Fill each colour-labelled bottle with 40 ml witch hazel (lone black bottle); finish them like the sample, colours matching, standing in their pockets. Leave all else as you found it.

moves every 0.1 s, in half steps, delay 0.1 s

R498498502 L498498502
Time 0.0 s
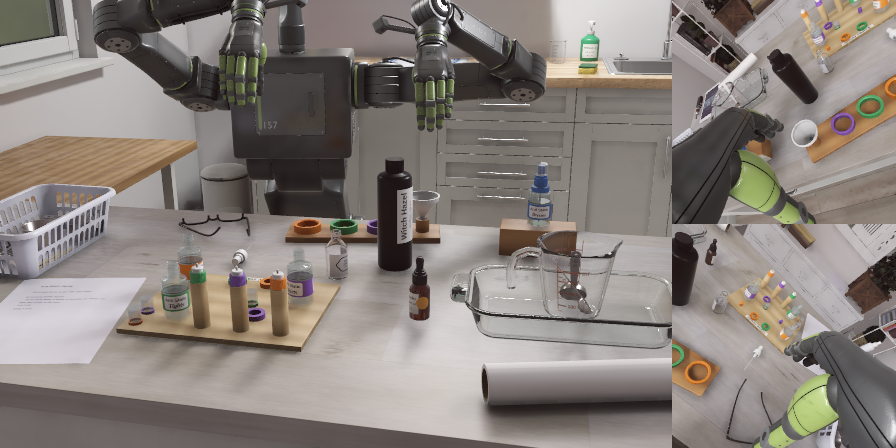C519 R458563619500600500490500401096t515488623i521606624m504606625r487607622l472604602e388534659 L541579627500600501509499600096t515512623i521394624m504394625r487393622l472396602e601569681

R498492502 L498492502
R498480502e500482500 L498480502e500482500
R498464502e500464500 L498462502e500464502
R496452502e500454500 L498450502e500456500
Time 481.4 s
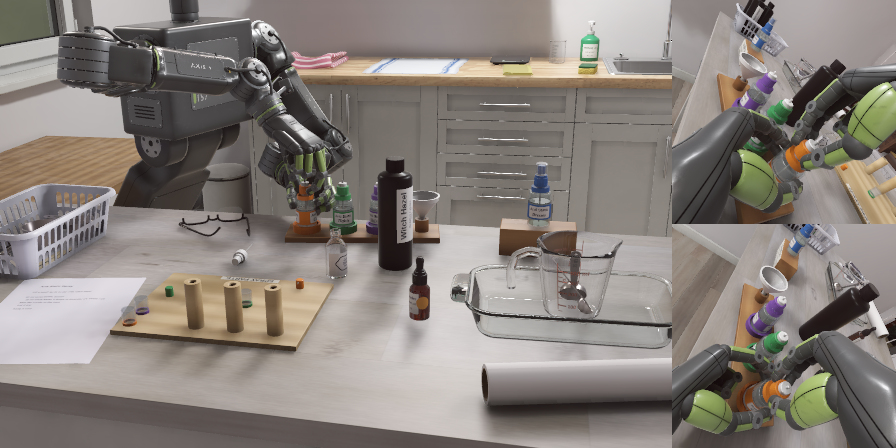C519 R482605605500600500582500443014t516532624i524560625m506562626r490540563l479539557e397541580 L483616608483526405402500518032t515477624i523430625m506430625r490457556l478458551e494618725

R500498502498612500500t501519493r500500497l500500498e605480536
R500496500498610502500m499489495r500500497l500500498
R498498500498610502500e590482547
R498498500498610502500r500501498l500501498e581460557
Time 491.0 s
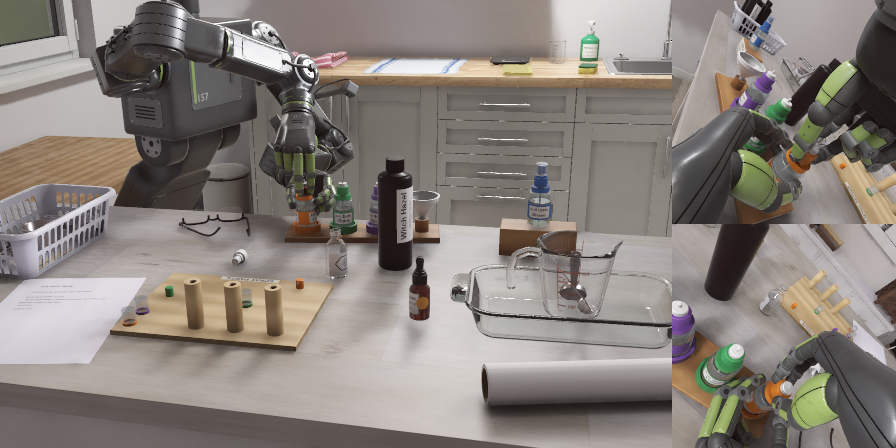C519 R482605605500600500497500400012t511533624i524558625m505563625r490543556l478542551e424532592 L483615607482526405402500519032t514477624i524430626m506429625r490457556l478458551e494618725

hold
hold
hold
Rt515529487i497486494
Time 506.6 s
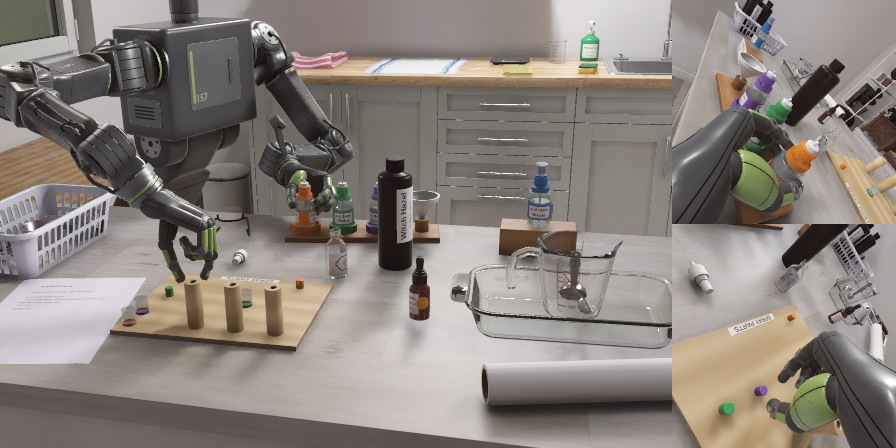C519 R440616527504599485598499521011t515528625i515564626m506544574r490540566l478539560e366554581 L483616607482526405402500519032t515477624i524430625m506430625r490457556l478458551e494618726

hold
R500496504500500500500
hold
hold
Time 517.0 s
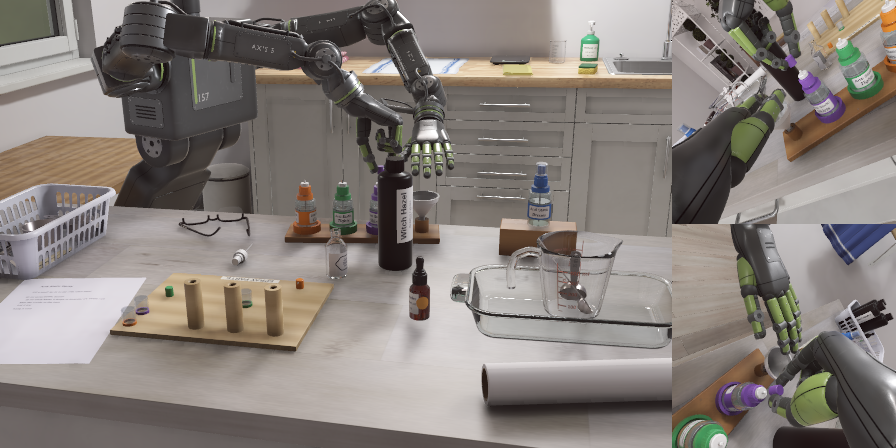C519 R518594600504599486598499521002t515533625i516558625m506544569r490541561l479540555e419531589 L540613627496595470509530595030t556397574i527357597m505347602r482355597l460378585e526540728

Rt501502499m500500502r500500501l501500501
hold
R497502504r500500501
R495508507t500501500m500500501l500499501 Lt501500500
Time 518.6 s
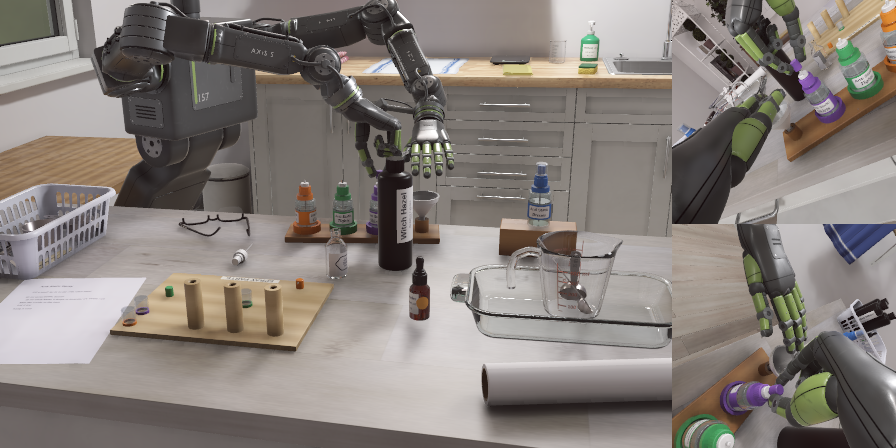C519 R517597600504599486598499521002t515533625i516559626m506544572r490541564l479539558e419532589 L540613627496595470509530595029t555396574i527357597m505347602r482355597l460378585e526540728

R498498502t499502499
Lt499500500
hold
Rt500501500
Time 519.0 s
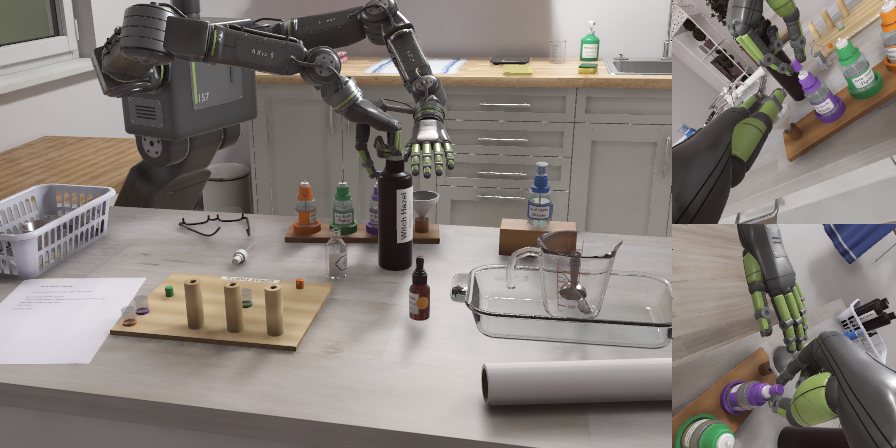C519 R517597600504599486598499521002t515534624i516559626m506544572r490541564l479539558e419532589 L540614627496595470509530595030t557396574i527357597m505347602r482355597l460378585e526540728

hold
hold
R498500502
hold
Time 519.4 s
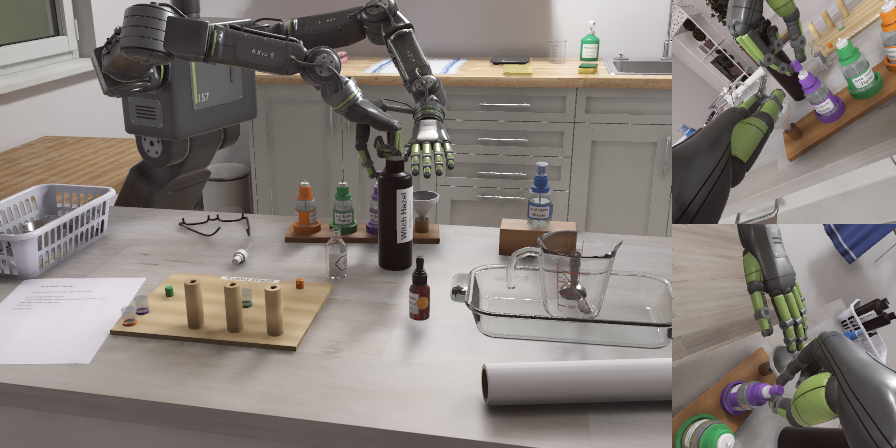C519 R517597600504599486598499521003t514533624i516559626m506544572r490541564l479539558e419532589 L540613627496595470509530595029t555396574i527357597m505347602r482355597l460378585e526540728

hold
hold
Rt501502500
hold
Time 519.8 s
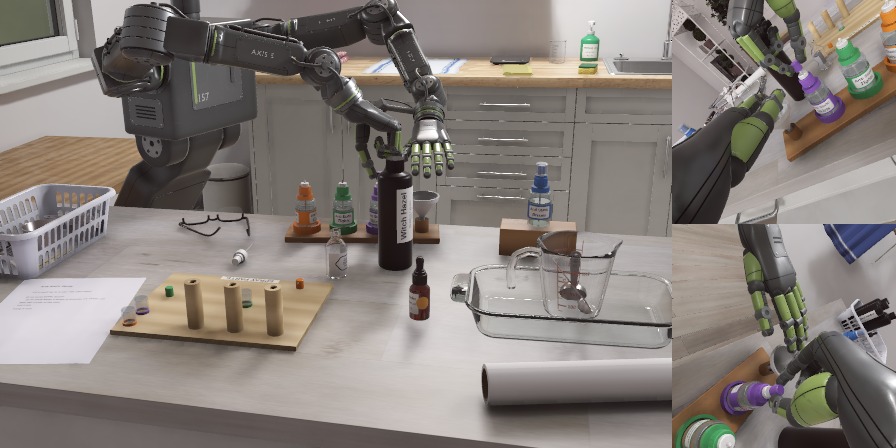C519 R517597600504599485598499521002t514533624i516559626m506544572r490541564l479539558e419532589 L540613627496595470509530595029t555396574i527357597m505347602r482355597l460378585e526540728

hold
Rt500501500
Ri500499500
Rt500499500i500501500
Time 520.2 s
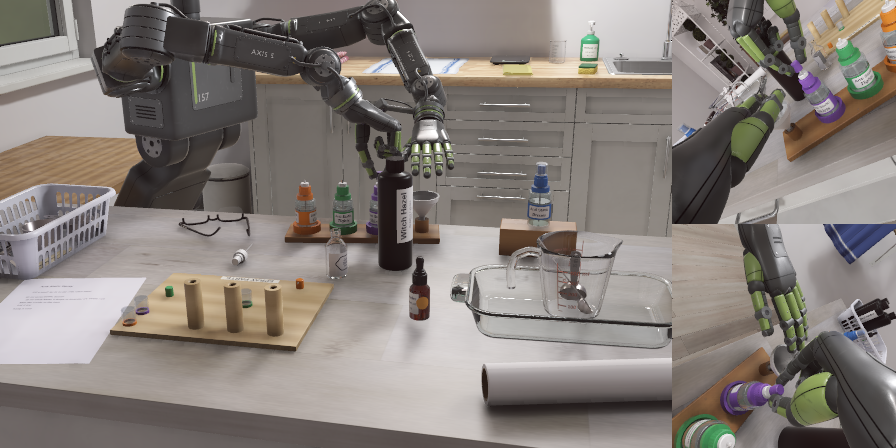C519 R517597600504599485598499521002t515534625i516559626m506544572r490541564l479539558e419532589 L540613627496595470509530595029t555396574i527357597m505347602r482355597l460378585e526540728

Rt500497500i500503500
Rt500495500i499505500
Rt500495500i499506500m500500501r500500501l500500501
Rm500500502r500500502
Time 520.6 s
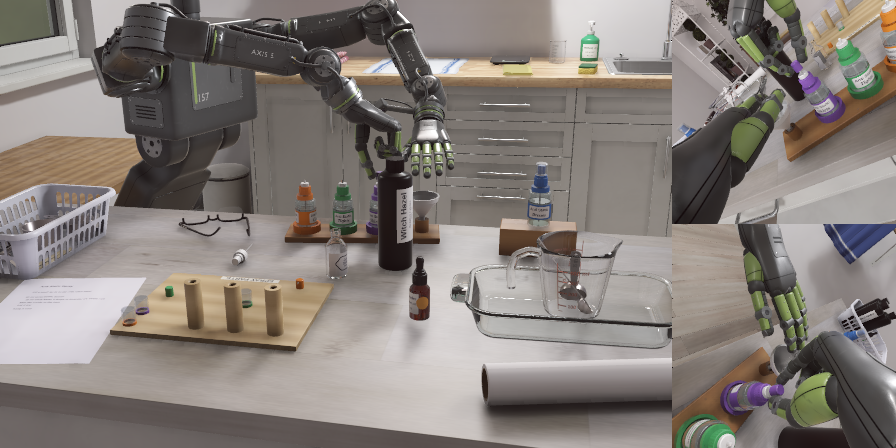C519 R517597600504599485598499521006t515531625i516561626m506544572r490541564l479539558e419532589 L540614627496595470509530595029t555396574i527357597m505347602r482355597l460378585e526540728

Rl500500502
Ri500501500
hold
Rt501500500
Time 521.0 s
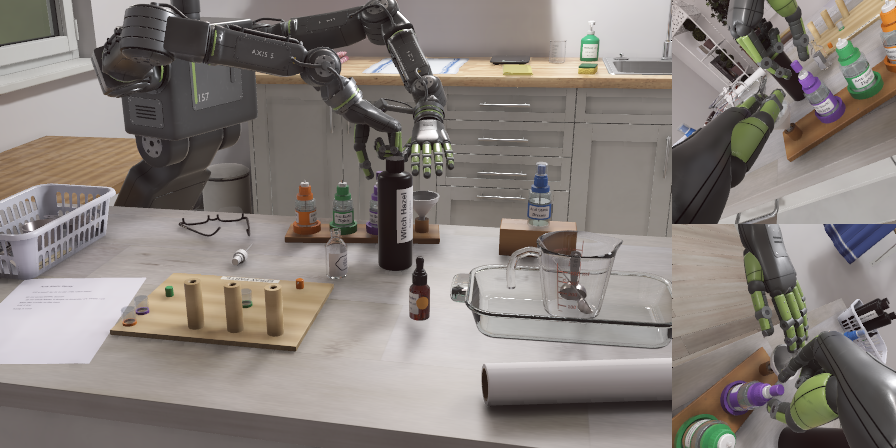C519 R517597600504599486598499521011t515528625i515565626m506544574r490540566l478539559e419532589 L540614627496595470509530595029t555396574i527357597m505347602r482355597l460378585e526540728

hold
hold
hold
hold
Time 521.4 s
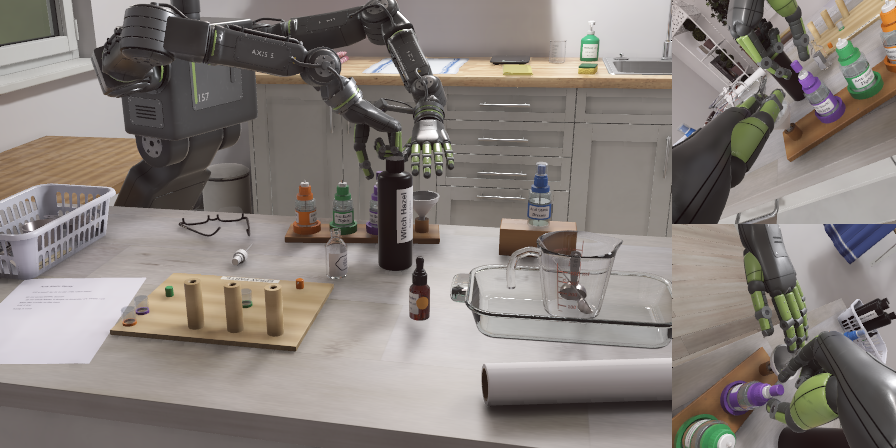C519 R517597600504599486598499521011t515528625i515565626m506544574r490541566l478539560e419532589 L540613627496595470509530595029t555396574i527357597m505347602r482355597l460378585e526540728

hold
hold
hold
hold
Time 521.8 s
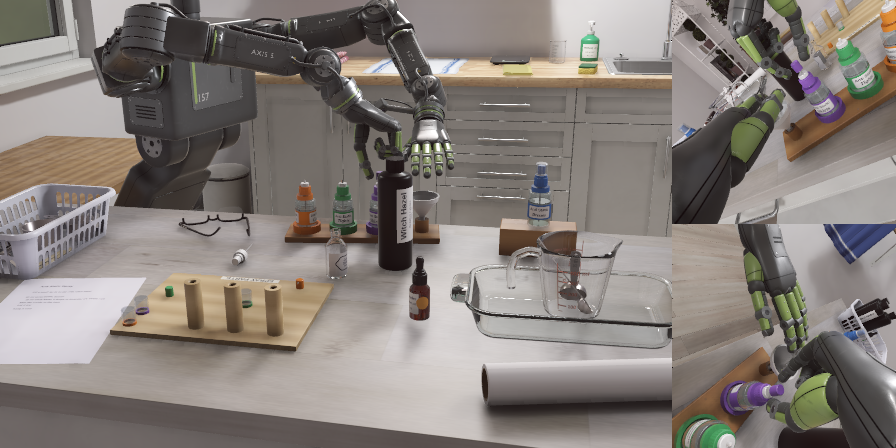C519 R517597600504599486598499521011t515528625i515565626m506544574r490541566l478539560e419532589 L540613627496595470509530595029t555396574i527357597m505347602r482355597l460378585e526540728

hold
hold
hold
hold
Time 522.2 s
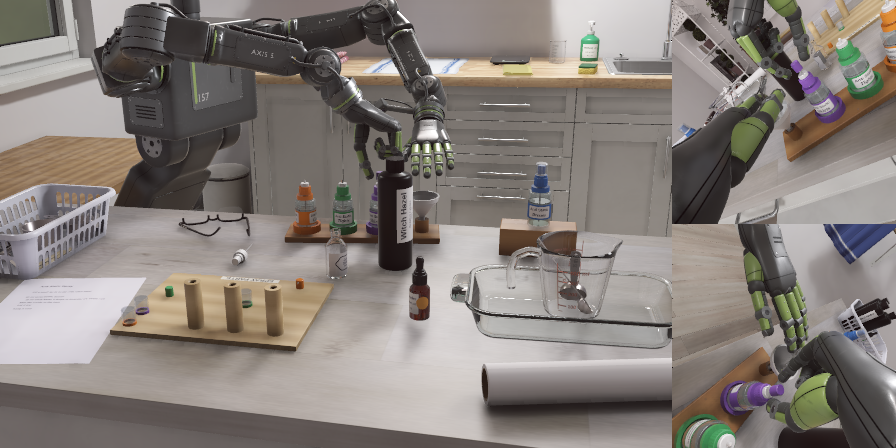C519 R517597600504599486598499521011t515528625i515565626m506544574r490541566l478539560e419532589 L540613627496595470509530595029t555396574i527357597m505347602r482355597l460378585e526540728

hold
hold
hold
hold
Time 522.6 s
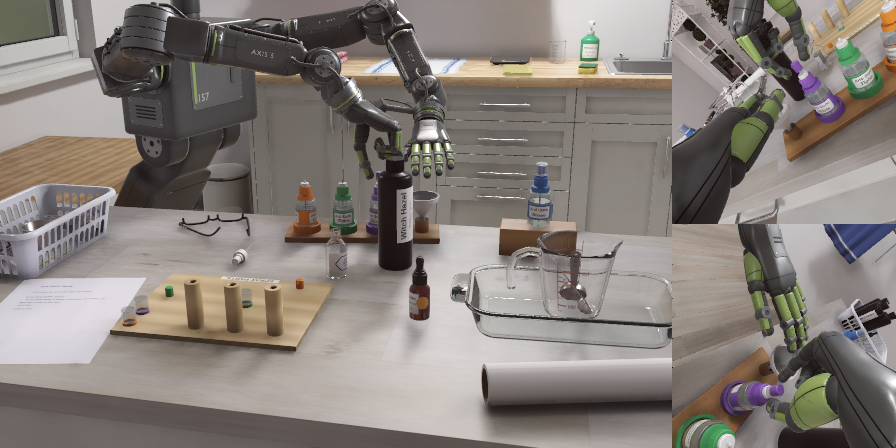C519 R517597600504599486598499521011t515528625i515565626m506544574r490541566l478539560e419532589 L540613627496595470509530595029t555396574i527357597m505347602r482355597l460378585e526540728

hold
hold
hold
hold
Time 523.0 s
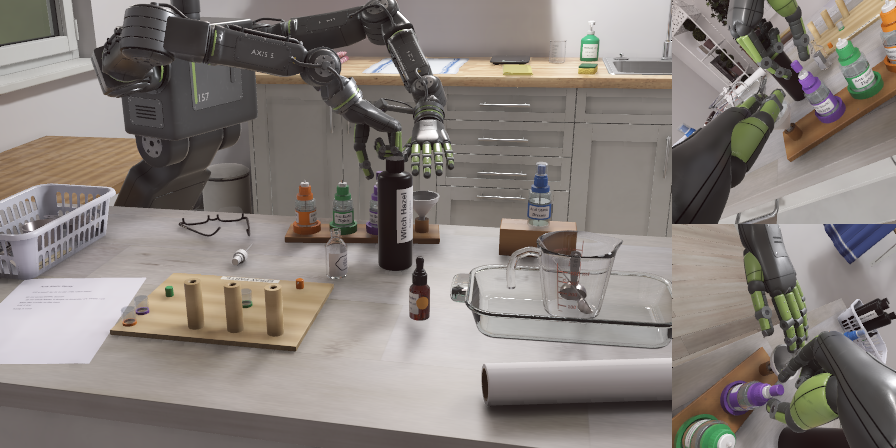C519 R517597600504599486598499521011t515528625i515565626m506544574r490541566l478539560e419532589 L540613627496595470509530595029t555396574i527357597m505347602r482355597l460378585e526540728

hold
hold
hold
hold
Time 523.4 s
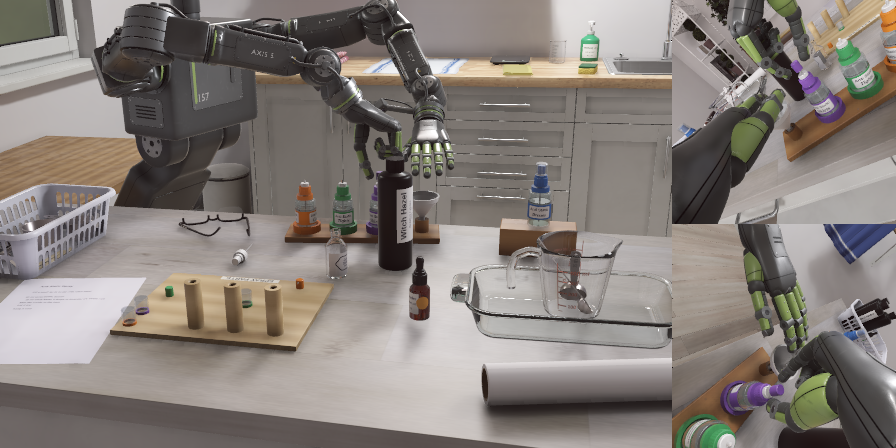C519 R517597600504599486598499521011t515528625i515565626m506544574r490541566l478539560e419532589 L540613627496595470509530595029t555396574i527357597m505347602r482355597l460378585e526540728

hold
hold
hold
hold
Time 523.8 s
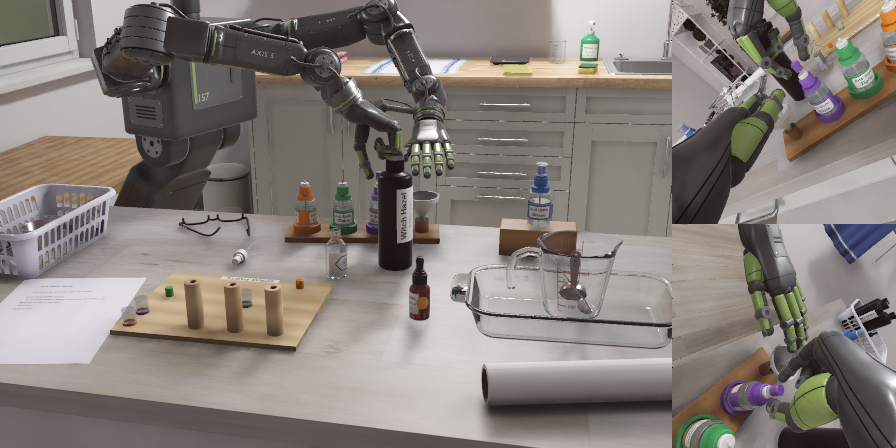C519 R517597600504599486598499521011t515528625i515565626m506544574r490541566l478539560e419532589 L540613627496595470509530595029t555396574i527357597m505347602r482355597l460378585e526540728

hold
hold
hold
hold
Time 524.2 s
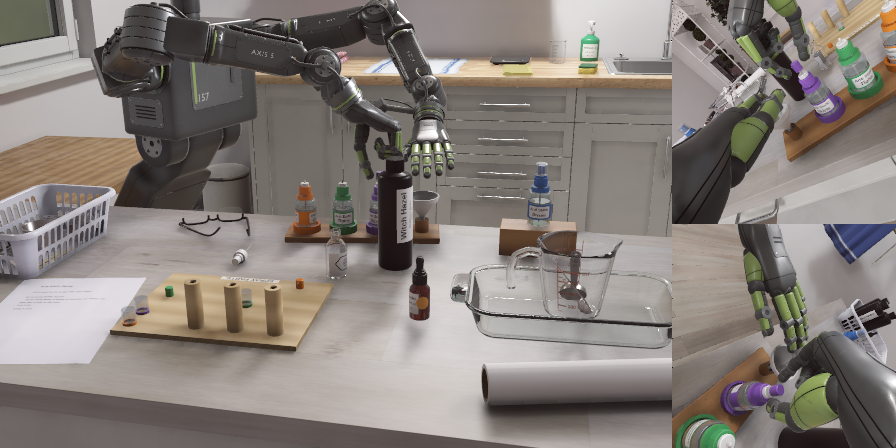C519 R517597600504599486598499521011t515528625i515565626m506544574r490541566l478539560e419532589 L540613627496595470509530595029t555396574i527357597m505347602r482355597l460378585e526540728

hold
hold
hold
hold
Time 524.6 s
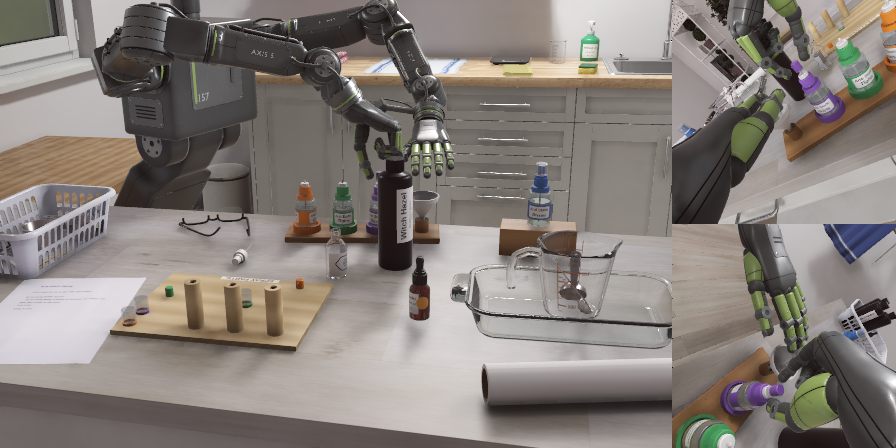C519 R517597600504599486598499521011t515528625i515565626m506544574r490541566l478539560e419532589 L540613627496595470509530595029t555396574i527357597m505347602r482355597l460378585e526540728

hold
hold
hold
hold
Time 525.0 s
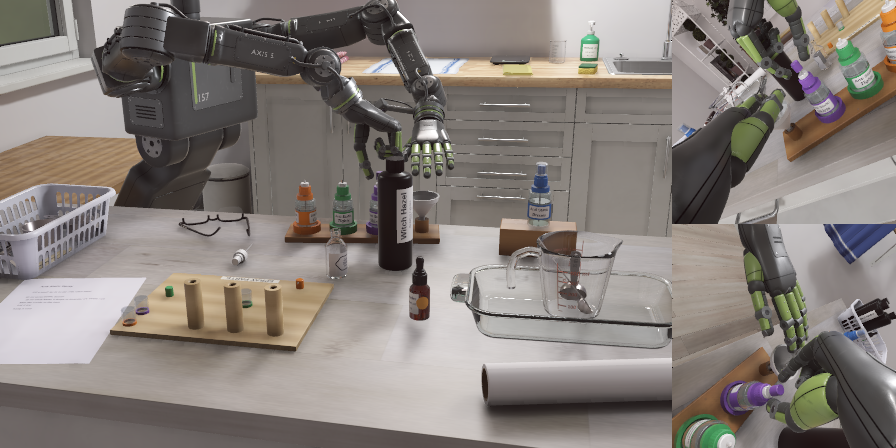C519 R517597600504599486598499521011t515528625i515565626m506544574r490541566l478539560e419532589 L540613627496595470509530595029t555396574i527357597m505347602r482355597l460378585e526540728

hold
hold
hold
hold
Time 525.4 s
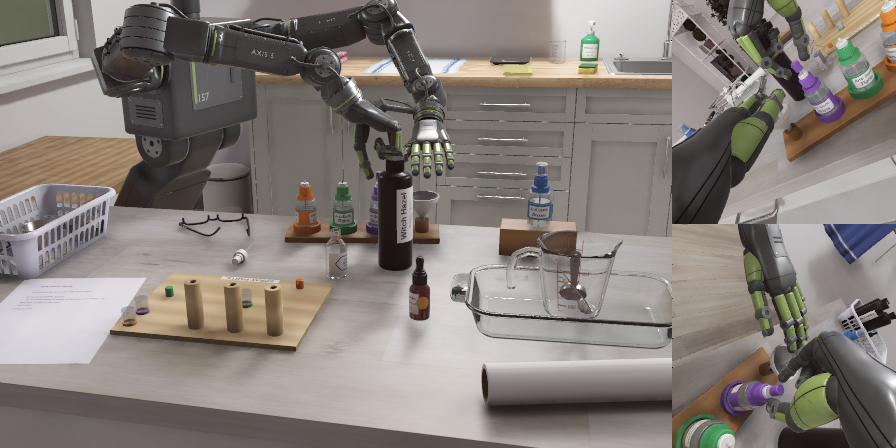C519 R517597600504599486598499521011t515528625i515565626m506544574r490541566l478539560e419532589 L540613627496595470509530595029t555396574i527357597m505347602r482355597l460378585e526540728

hold
hold
hold
hold
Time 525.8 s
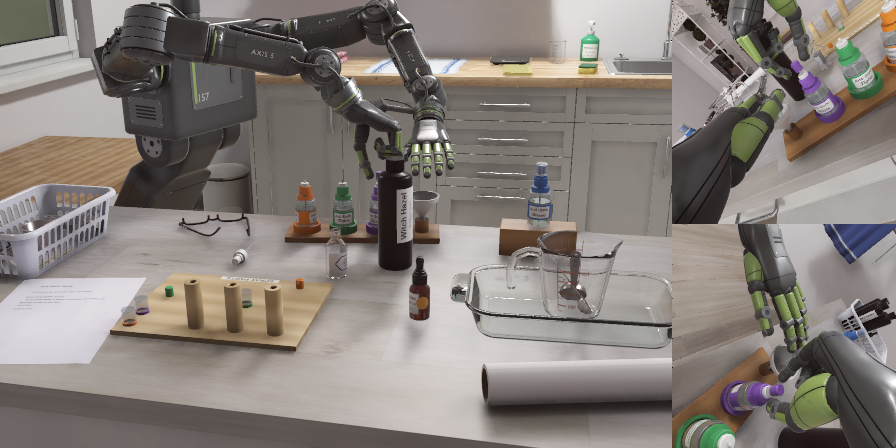C519 R517597600504599486598499521011t515528625i515565626m506544574r490541566l478539560e419532589 L540613627496595470509530595029t555396574i527357597m505347602r482355597l460378585e526540728

hold
hold
hold
hold
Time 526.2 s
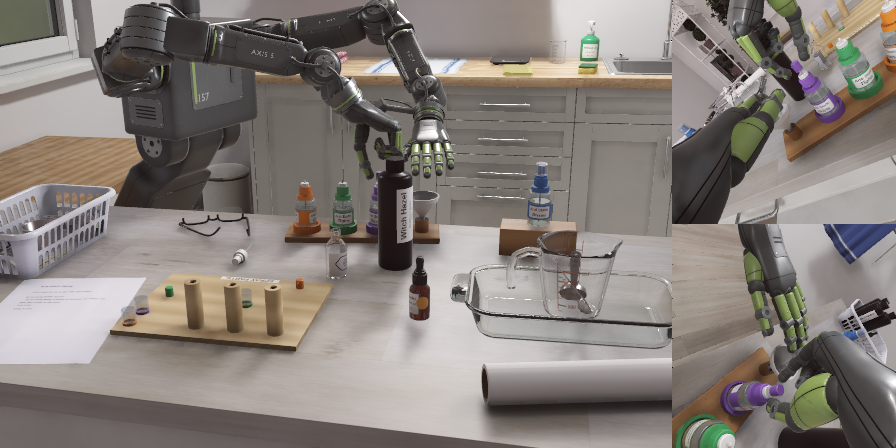C519 R517597600504599486598499521011t515528625i515565626m506544574r490541566l478539560e419532589 L540613627496595470509530595029t555396574i527357597m505347602r482355597l460378585e526540728

hold
hold
hold
hold
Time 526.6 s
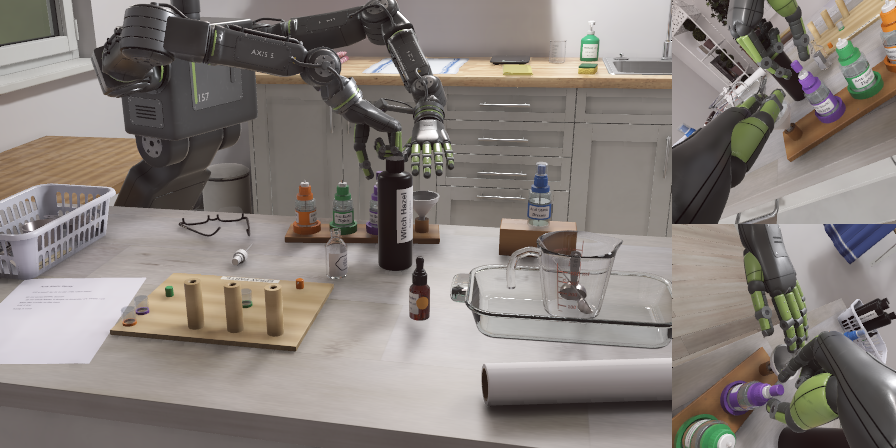C519 R517597600504599486598499521011t515528625i515565626m506544574r490541566l478539560e419532589 L540613627496595470509530595029t555396574i527357597m505347602r482355597l460378585e526540728

hold
hold
hold
hold
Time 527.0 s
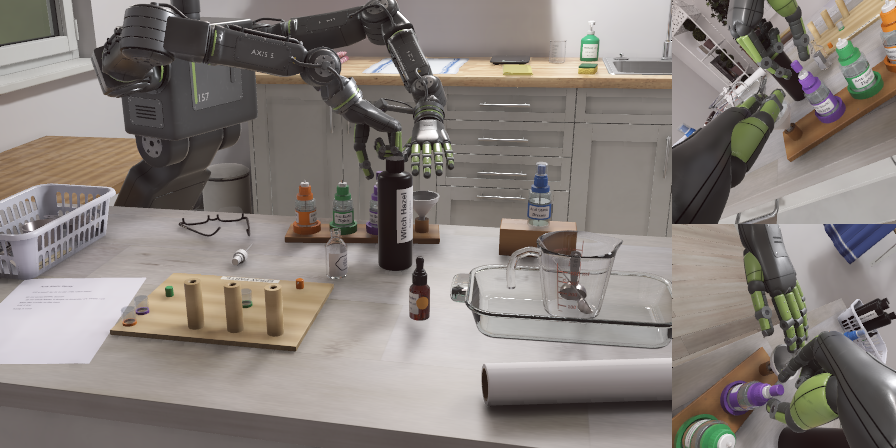C519 R517597600504599486598499521011t515528625i515565626m506544574r490541566l478539560e419532589 L540613627496595470509530595029t555396574i527357597m505347602r482355597l460378585e526540728

hold
R498498502500498500500
R498496502
R498486502
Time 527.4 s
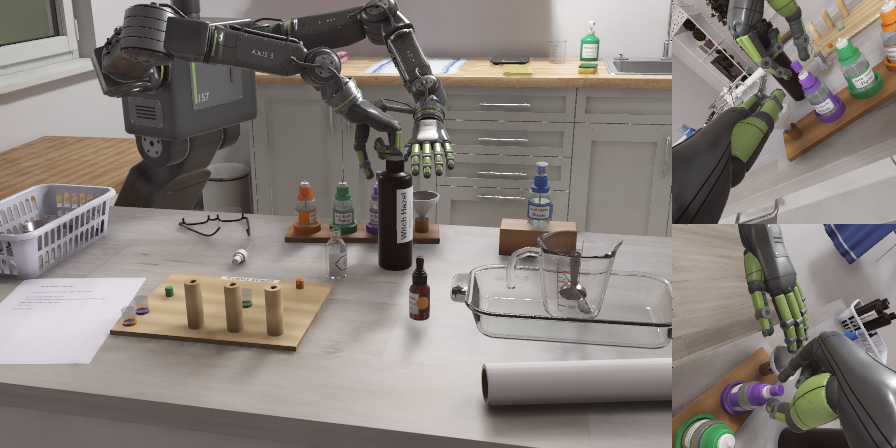C519 R517597600504599486598499522011t515528625i515565626m506544574r490541566l478539560e419533589 L540613627496595470509530595029t555396574i527357597m505347602r482355597l460378585e526540728

R496474500
R489466493
R480466488 L496496500
R469480480 L491490495500498500500
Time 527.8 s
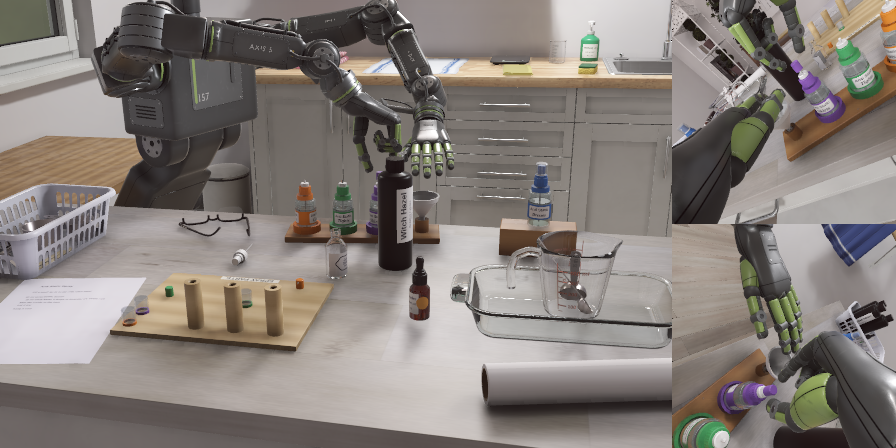C519 R516593600504599486597499522011t515528625i515565626m506544574r490541566l478539560e418531589 L540614627496595470509530595029t555396574i527357597m505347602r482355597l460378585e526540728

R460494473 L482482488504496500500
R463502474e470504488 L469474476508494499500
R469502478e479500493 L457468463510490499500
R462506472 L442472451510488499500
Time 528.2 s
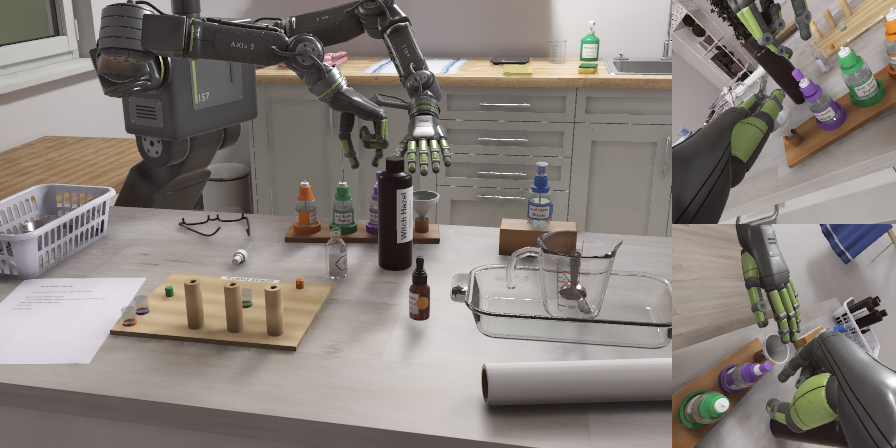C519 R509591595504599486597499522011t515528625i515565626m506544574r490541566l478539560e410531586 L536610624497596473507527596029t555396574i527357597m505347602r482355597l460378585e523535724

R447508462 L430478440512486499500
R429514450 L426496437512486499500
R420516441 L430512440512488499500
R416518438e424524487 L448524456508492499500e450506434
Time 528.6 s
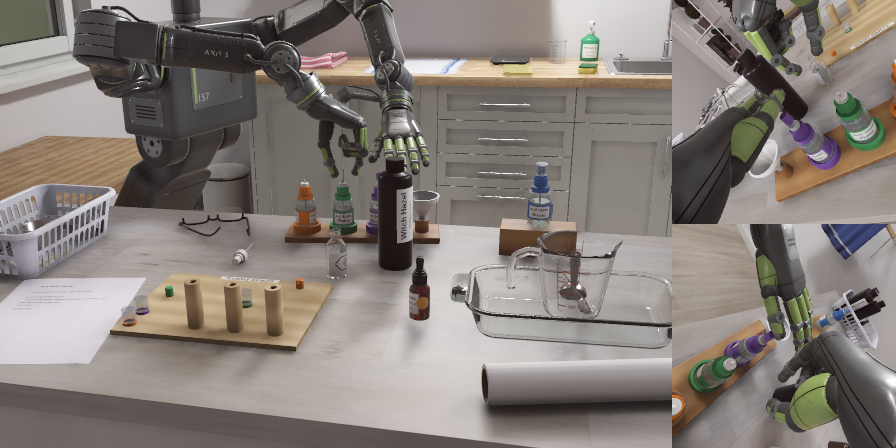C519 R501593588504599486597499522011t515528625i515565626m506544574r490541566l478539560e399534582 L525606614500598480498520598029t555396574i527357597m505347602r483355597l460378585e510523706

R418518440 L471528473504494500500e479522462
R421518443 L487528494e498526480
R423518443498500502500 L496524502e503522490
R418520440 L500514504e503516494
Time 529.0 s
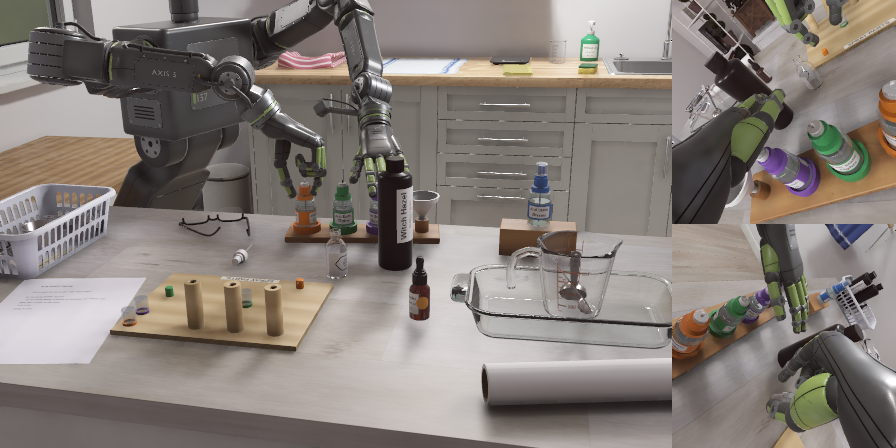C519 R482597574504599486597499522011t515528625i515565626m506544574r490541566l478539560e381540580 L515612605501599486493514599029t556396574i527357597m505347602r483355597l460378585e503525696

R416522438 Le501508496
R418524440
R418524440
R418524440 L499498504
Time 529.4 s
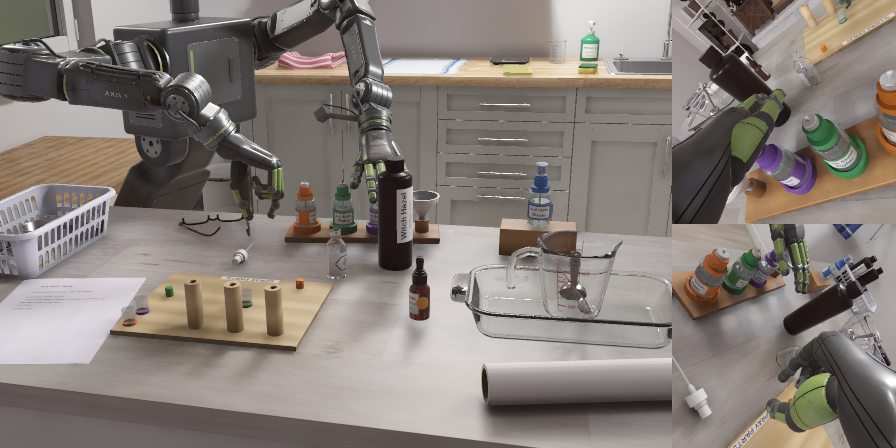C519 R462603558504599485597500522011t515528625i515565626m506544574r490541566l478539560e367546581 L515615605501599486492514599029t556396574i527357597m505347602r483355597l460378585e503526696

R418526440
R420526441
R422526441
R429524446
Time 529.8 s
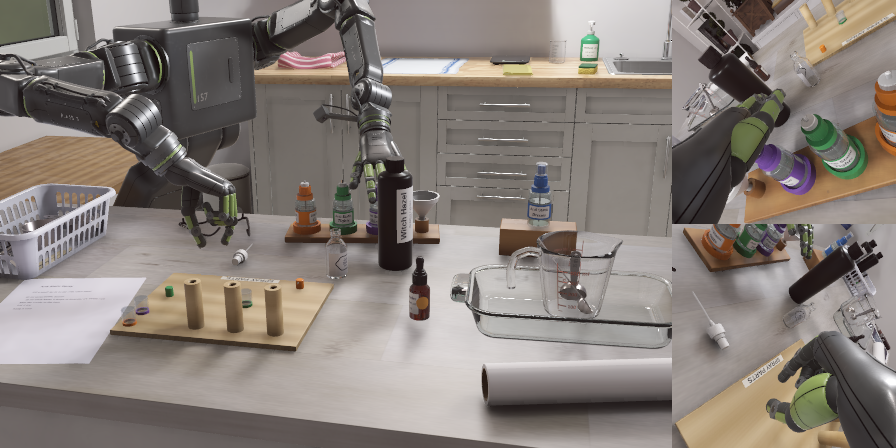C519 R444610544504599485598500522011t515528625i515565626m506544574r490541566l478539560e357552584 L515615605501599486492514599029t556396574i527357597m505347602r483355597l460378585e503526696

R436522453
R454516469
R474508483
R489502493
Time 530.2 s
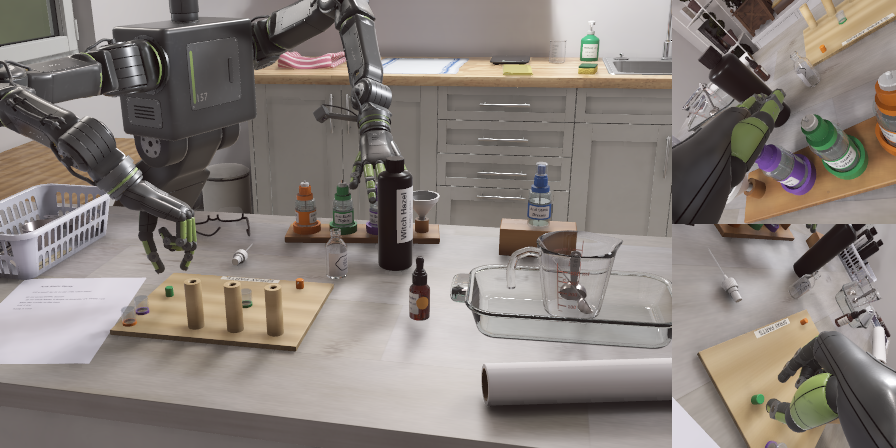C519 R430615534504599485598500522011t515528625i515565626m506544574r490541566l478539560e354554585 L515615605501599486492514599029t556396574i527357597m505347602r483355597l460378585e504526696

R496498500
hold
hold
hold
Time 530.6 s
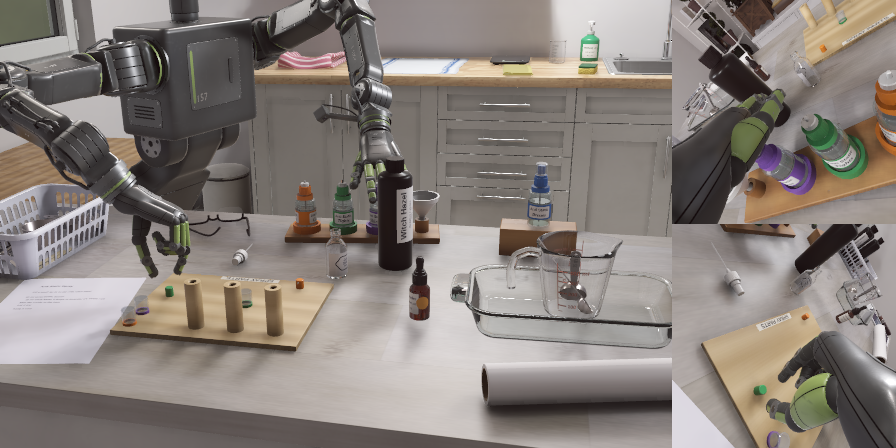C519 R429616533503599485598500522011t515528625i515565626m506544574r490541566l478539560e354554585 L515615605501599486492514599029t556396574i527357597m505347602r483355597l460378585e504526696

hold
R500496504 L500498504
R503496506 L502496504
hold
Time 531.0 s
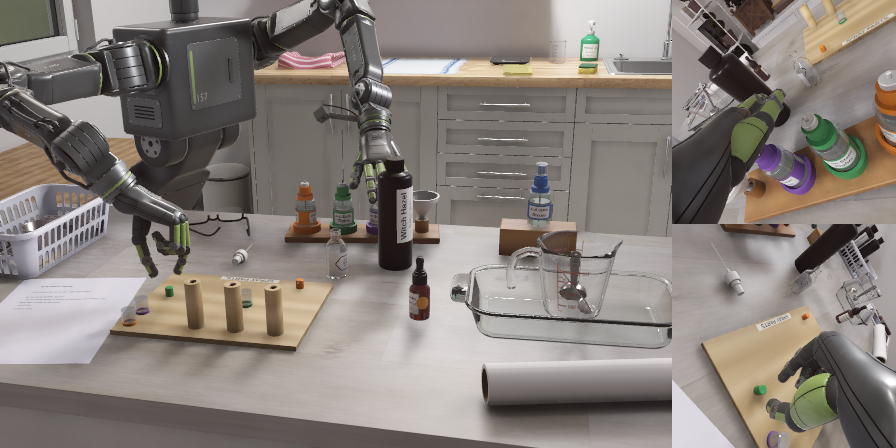C519 R429616533503599485598500522011t515528625i515565626m506544574r490541566l478539560e354554585 L515615605501599486492514599029t556396574i527357597m505347602r483355597l460378585e504526696

L500498504
hold
hold
hold
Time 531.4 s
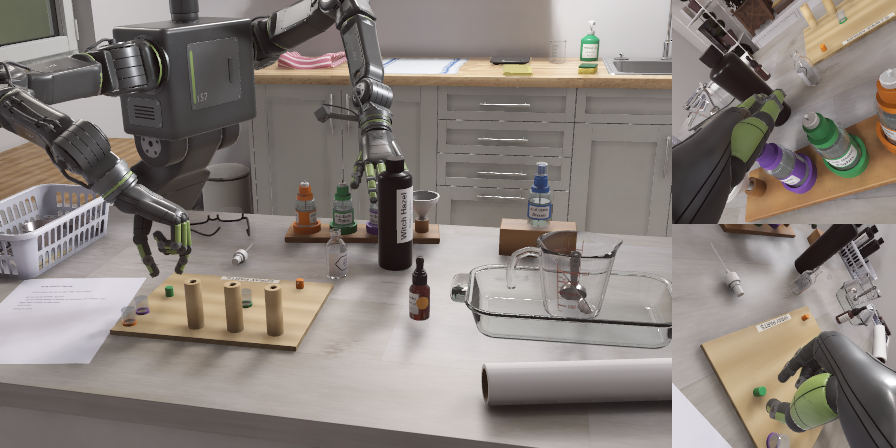C519 R429615533503599485598500522011t515528625i515565626m506544574r490541566l478539560e354554585 L516615605501599486492514599029t556396574i527357597m505347602r483355597l460378585e504526696

hold
hold
hold
hold
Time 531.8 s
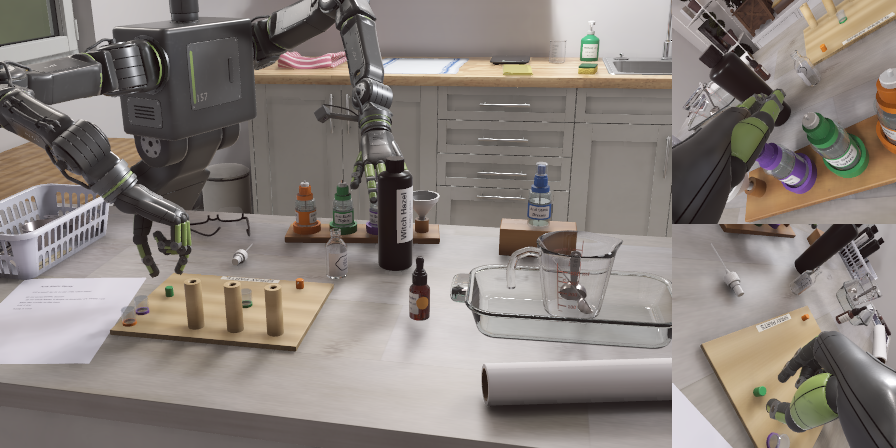C519 R429616533503599485598500522011t515528625i515565626m506544574r490541566l478539560e354554585 L515615605501599486492514599029t556396574i527357597m505347602r483355597l460378585e504526696

hold
hold
hold
hold
